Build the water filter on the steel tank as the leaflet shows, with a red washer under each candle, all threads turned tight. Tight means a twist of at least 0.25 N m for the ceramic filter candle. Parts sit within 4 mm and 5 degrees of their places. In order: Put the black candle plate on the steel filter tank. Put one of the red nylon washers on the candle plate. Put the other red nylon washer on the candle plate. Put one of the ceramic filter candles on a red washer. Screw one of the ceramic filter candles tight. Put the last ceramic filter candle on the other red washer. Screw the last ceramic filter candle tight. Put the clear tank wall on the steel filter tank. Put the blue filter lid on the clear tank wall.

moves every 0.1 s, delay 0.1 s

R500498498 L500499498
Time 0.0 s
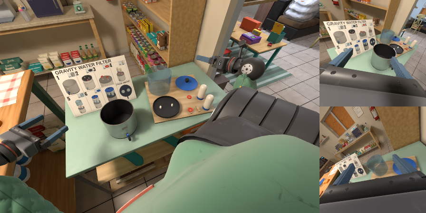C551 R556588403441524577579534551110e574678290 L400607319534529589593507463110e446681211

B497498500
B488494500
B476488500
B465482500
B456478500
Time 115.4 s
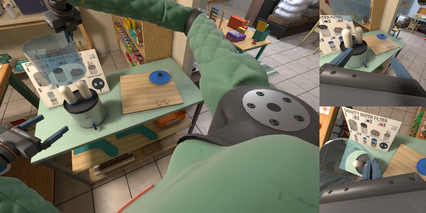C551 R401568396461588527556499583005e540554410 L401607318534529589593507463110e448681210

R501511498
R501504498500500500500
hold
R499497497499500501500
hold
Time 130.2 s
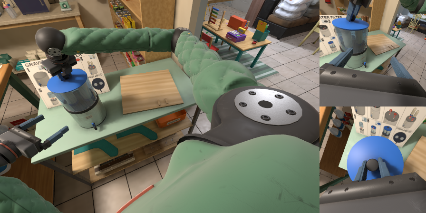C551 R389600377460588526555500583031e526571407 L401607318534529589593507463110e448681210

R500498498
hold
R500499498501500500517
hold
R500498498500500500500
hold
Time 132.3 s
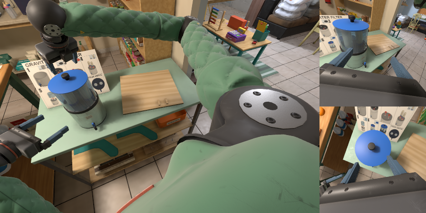C551 R404579367460588526555500583080e533560409 L401607319534529589593506463110e448681210

hold
hold
hold
hold
hold
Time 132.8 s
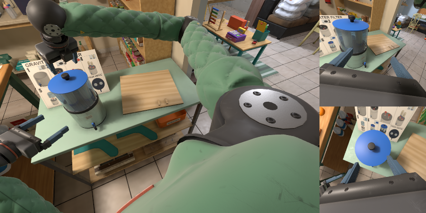C551 R404579367460588526555500583080e533560409 L401607319534529589593507463110e448681210

done
